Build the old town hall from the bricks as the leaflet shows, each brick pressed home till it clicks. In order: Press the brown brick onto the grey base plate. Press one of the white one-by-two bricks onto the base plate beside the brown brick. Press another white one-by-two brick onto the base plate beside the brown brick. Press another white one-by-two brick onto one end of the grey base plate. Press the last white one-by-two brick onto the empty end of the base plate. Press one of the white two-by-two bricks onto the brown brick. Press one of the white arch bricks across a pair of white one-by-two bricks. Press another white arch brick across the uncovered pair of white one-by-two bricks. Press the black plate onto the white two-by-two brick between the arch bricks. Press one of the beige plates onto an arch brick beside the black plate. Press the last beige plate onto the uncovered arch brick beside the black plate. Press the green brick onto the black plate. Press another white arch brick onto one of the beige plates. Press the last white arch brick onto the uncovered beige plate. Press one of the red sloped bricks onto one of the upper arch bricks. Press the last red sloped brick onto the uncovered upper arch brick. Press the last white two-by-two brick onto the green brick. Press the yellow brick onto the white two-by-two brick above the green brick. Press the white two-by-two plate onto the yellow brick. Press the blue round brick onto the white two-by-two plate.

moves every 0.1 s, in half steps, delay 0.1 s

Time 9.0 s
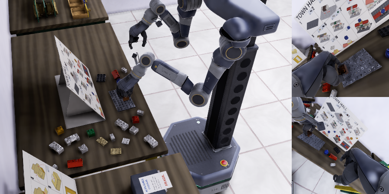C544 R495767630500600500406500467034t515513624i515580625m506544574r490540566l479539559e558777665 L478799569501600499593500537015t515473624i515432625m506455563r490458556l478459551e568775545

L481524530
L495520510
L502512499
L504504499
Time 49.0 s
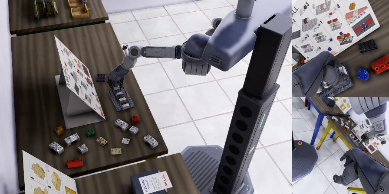C544 R580787616500600500421500439034t515513624i515581625m507544574r490540566l478539560e675743634 L467804589500600501593500538015t515475624i515435625m507456563r490458556l478458551e567740580

L499504498
L499504498
L499506498
L501508497
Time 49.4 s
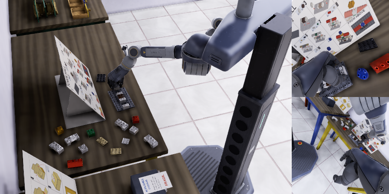C544 R580787617500600500421500439034t515513624i515581625m507544574r490540566l478539560e675743634 L467805589501600500593499538015t515475624i515435625m507456563r490458556l478458551e567740580

hold
hold
hold
hold
L499504498
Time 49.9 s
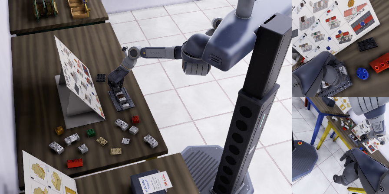C544 R580787616500600500421500439034t515513624i515581625m507544574r490540566l478539560e675743634 L467806589501600500593499538015t515475624i515435625m507456563r490458556l478458551e567740580

L499506498
L501508496
L501512496
L499512498
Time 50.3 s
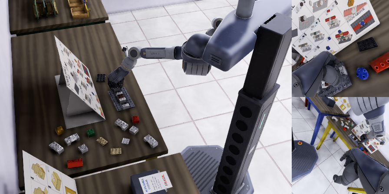C544 R580787616500600500421500439034t515513624i515581625m507544574r490540566l478539560e675743634 L467807589501600500593499538015t515475624i515435625m507456563r490458556l478458551e566741579

L499510498
Lt501480494i503518494m500499500r500499500
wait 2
L501508496t501490498i502509498
L501504496t500500501i500500501m500501500r500501500
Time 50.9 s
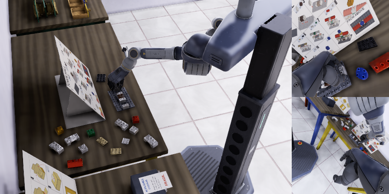C544 R580787616500600500421500439034t515513624i515581625m507544574r490540566l478539560e675743634 L467807590501600500593499538016t515476624i515435625m507455563r490457556l478458551e566741579

L501502497t500501500i500498500e499494504
L501498497t500502500i500497500
L501496496t500503499i500497499
L501492496t500508500i500491500m500500503r500501502l500501501
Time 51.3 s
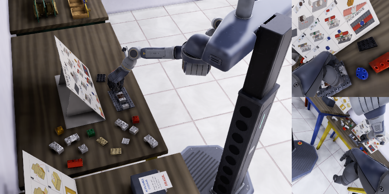C544 R580787617500600500421500439034t515513624i515581625m507544574r490540566l478539560e675744634 L467806589501600500593499538020t515478624i515431625m507456563r490458556l478458550e566740580

L501486497t500510500i500488500m500500506r500501506l500501503
L501476497500502500500t500507500r500500505l501502506
L495460491500506500500m499500506r500500503l500501504
R499500496 L487444481500514500500t500501500m499500505r500500502
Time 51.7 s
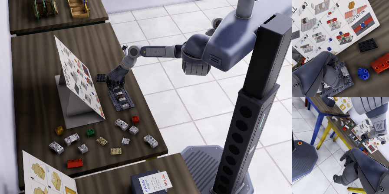C544 R580787617500600500421500439034t515513624i515581625m507544574r490540566l478539560e675743634 L467801589501600500593499536034t515487624i515420625m507456569r490459561l478460555e567738581

R492500490 L476432468500524500500m499501505r500500502l500500502e492460518
R484502478 L467428456500532500500r500500502e480452522
R467504461502496499500 L463432450500536500500r500500502
R452506443500494500500 L462436448500538500500r500500502l501500502
